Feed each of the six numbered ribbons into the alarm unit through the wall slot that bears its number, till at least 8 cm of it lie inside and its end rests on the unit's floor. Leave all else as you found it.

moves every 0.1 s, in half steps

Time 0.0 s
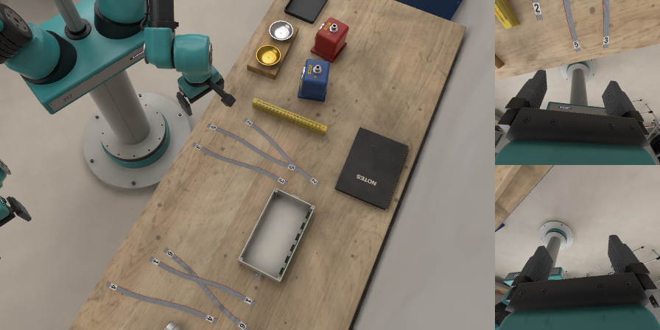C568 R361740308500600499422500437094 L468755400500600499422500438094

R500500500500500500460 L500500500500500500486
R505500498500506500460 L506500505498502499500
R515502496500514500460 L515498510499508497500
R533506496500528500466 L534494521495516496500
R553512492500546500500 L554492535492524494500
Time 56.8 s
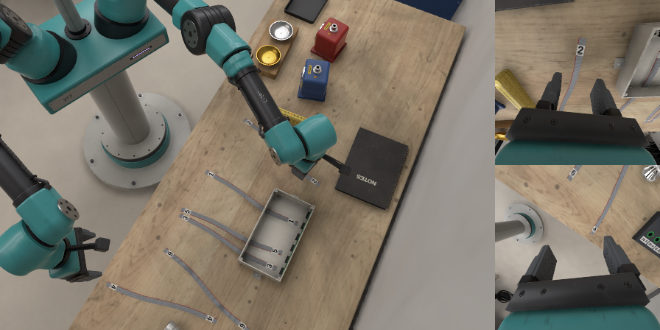C568 R409747293529595509528500404080 L537778360500600501435501424050

L499540506
R500500500 L498542504500502500500
L499534502
L499520502
L500510500
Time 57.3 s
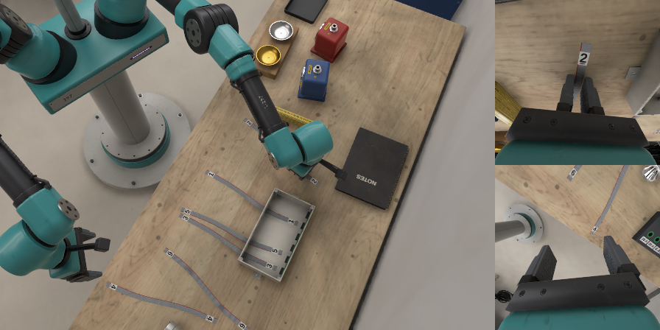C568 R409747293529595509528500404080 L537788361500600501434501425015

hold
L500500500
hold
L500500500500500500494
L500504500
L500510500
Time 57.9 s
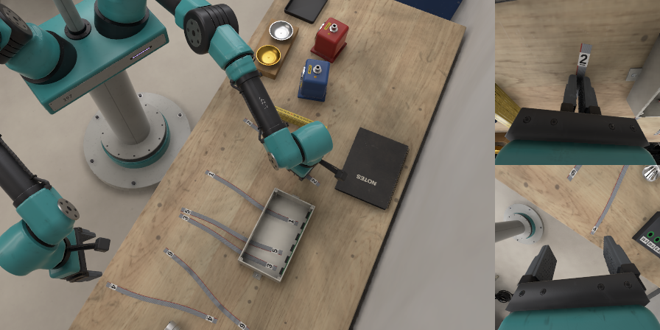C568 R409747293529595509528500404080 L537788361500600501434501425008

L500512500
L500500500
hold
hold
hold
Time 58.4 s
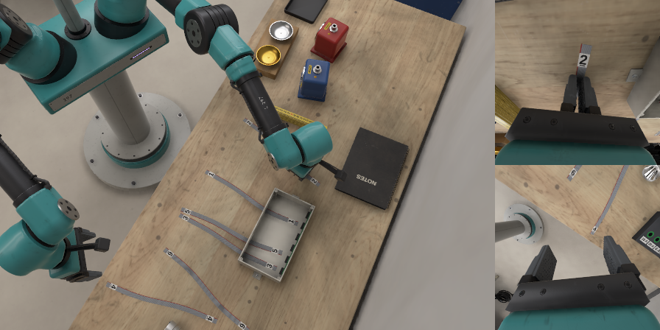C568 R409747293529595509528500404080 L537788361500600501434501425008

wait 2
L500500500500500500497
hold
L500502500
hold
L500500500
L500492500
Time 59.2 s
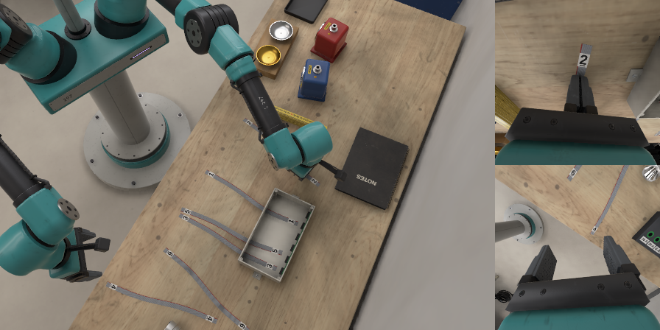C568 R409747293529595509528500404080 L537788361500600501434501425002

L500478500
L500454500
L499434502
L496410505
L490394511
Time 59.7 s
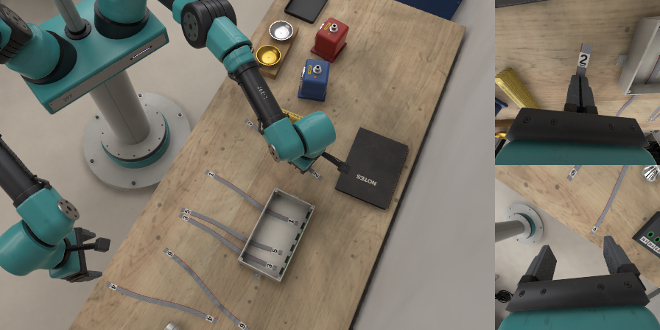C568 R409747293529595509528500404080 L537774362500600501434501425002

L483386521
L475390532
L466394537500498500500
L460400541
L443406530500496500500
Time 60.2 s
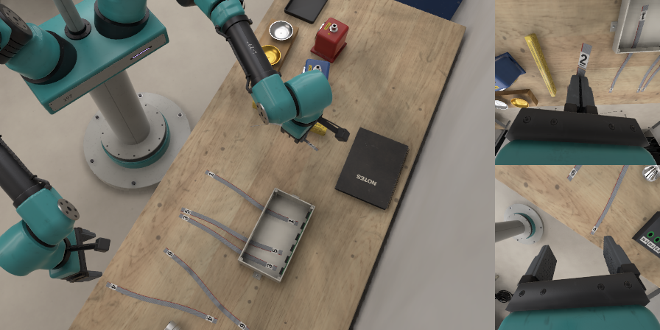C568 R409747293529595509528500404080 L529744370501600500434501425002

L426418515500494500500
L407438494502492501500
L399454479501490503500
L393472463499488502500
L394484457500488500500
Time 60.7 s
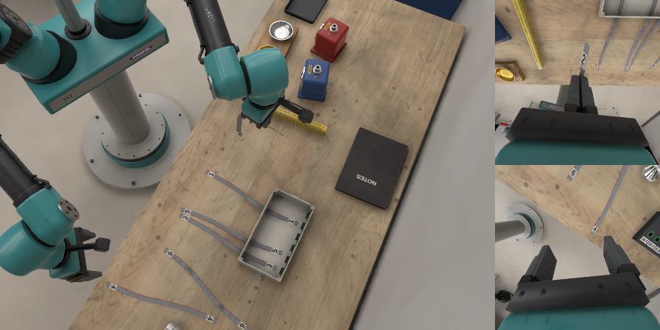C568 R409747293529595509528500404080 L504728368500600500441500419002

L393496450502490501500
L398502445500490500500
L401512438500490500500
L412524434500488500500
L438548432500490500500
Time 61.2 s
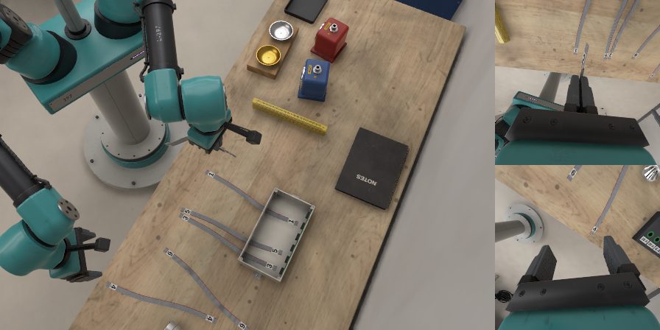C568 R409747293529595509528500404080 L476730353500600501450501413002

L470570430499492502500
L515586443499494502500
L544592455
L558598464
L552602467
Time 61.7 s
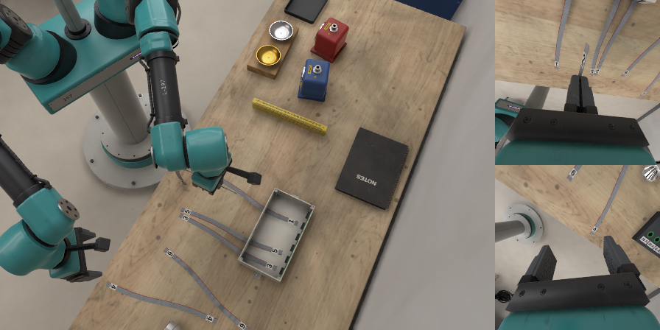C568 R409747293529595509528500404080 L480753338500600501454500411002

L544606475
L535608479
L523598485
L514588489
L506562492
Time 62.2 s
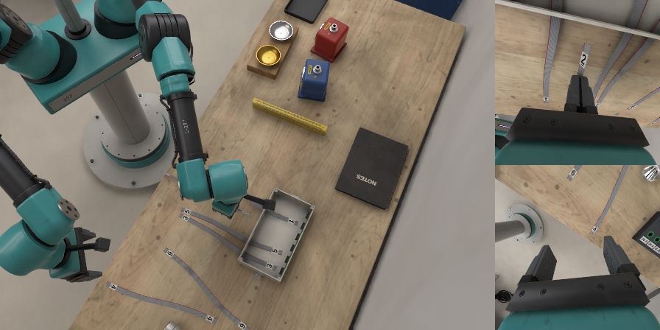C568 R409747293529595509528500404080 L488781332500600501454500411002

L501540494
L496522494
L494516490
L492508485
L491506482500498500500
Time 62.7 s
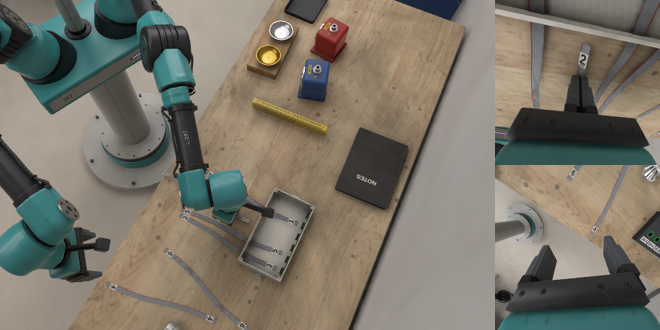C568 R409747293529595509528500404080 L487788330500600500454500411002

L493506483
L493508488
L496506494
L499504497
hold
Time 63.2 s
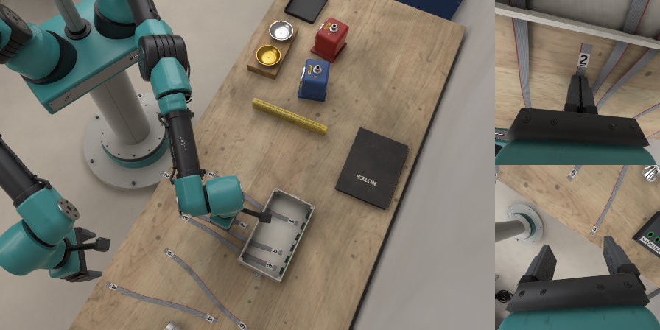C568 R409747293529595509528500404080 L485788327500600500455500411002

hold
L504502497499500497500
L506500496497500496500
L509496495496500494500
L512494493497500492500
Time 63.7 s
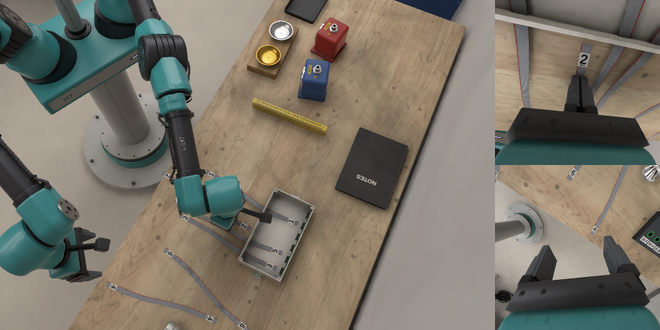C568 R409747293529595509528500404080 L487788326503600499455500411002

L510496494496500494500
L508498497498498495500
L505496498
L501500498
hold
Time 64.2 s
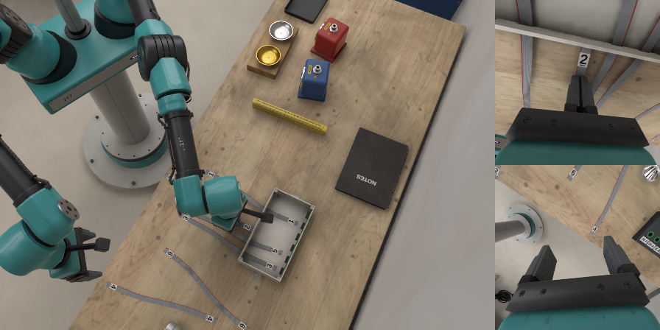C568 R409747293529595509528500404080 L488787325507600498455501411002

hold
hold
hold
L501500498
L506500496
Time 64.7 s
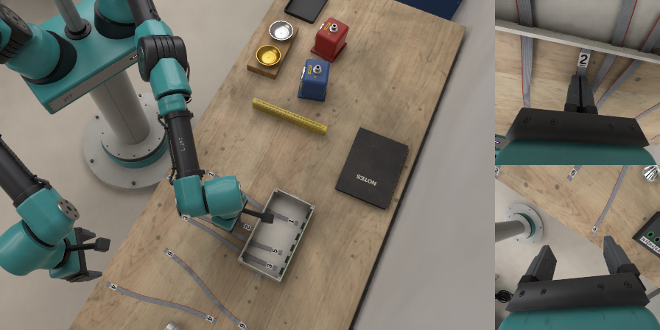C568 R409747293529595509528500404080 L489787325507600498455501411002

L509502495
L508500497
hold
L501500498
hold
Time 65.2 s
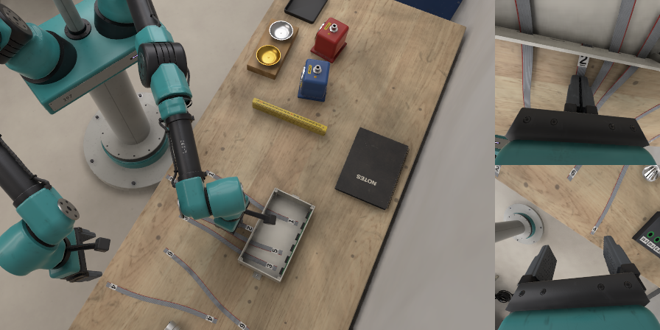C568 R409747293529595509528500404080 L490788324507600497455501411002

hold
L517500493494500490500
L531500486491500482500
L523498489493500488500
L510500494496500494507
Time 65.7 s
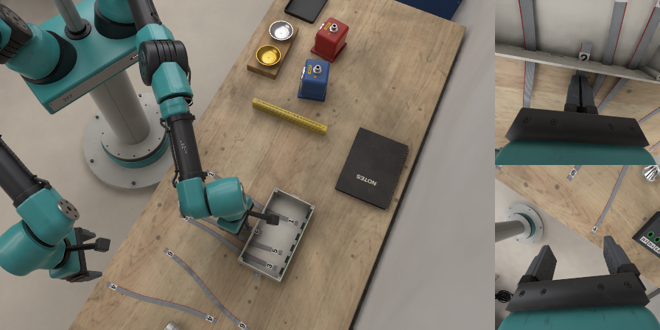C568 R409747293529595509528500404080 L494787322515599493455500410002

hold
hold
hold
L498500499500500500513
L492496503
